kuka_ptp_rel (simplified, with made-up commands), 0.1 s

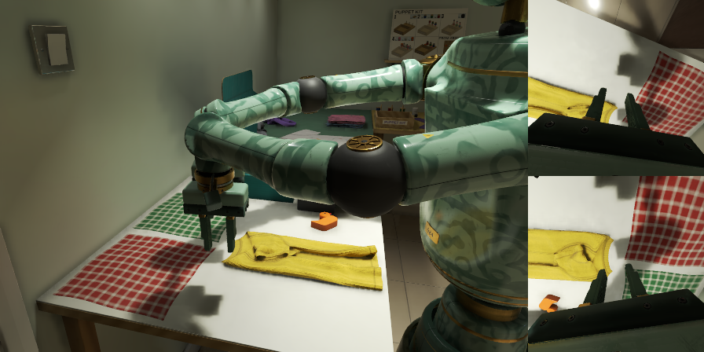R joints 92 11 -89 59 116 -104 -11, 601 -82 893, 0 -2 -100, 100 4 0, 34. L joints 89 9 -83 60 -136 109 97, 589 57 895, -1 -1 -100, 99 -15 -1, 34. Torso joints 290. Base. Camera 505 646 1266, 0 -93 -37, -100 0 0

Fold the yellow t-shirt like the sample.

R: PTP_REL {A1 0.05, A2 -0.61, A3 -0.12, A4 -1.07, A5 0.14, A6 -0.07, A7 0.84}
L: PTP_REL {A1 0.07, A2 -2.14, A3 0.16, A4 -4.03, A5 0.18, A6 -0.31, A7 -0.18}
